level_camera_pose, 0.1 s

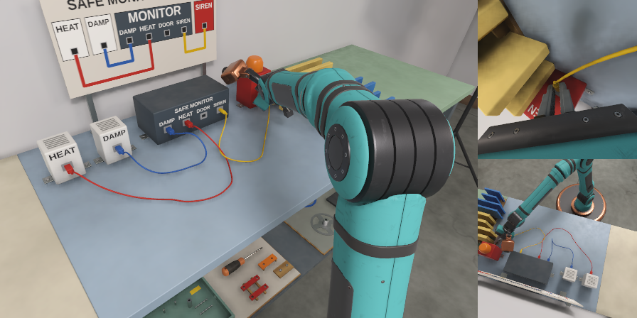R 110 526 1018, -4 56 83, -57 67 -48, 11. Camera 579, 2 62 78, 100 -4 0
R528632505496556583443567452011

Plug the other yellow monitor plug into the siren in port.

R526632506496556583443567452000
